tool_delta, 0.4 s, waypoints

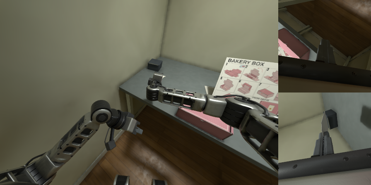R 124 344 493, 29 24 93, -12 97 -21, 0. L 2 424 179, 60 80 3, -71 53 46, 0. Base. Camera 1297, 0 70 71, 100 0 0

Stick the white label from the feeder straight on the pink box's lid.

R502500500500500500499 L500499501 B500500396
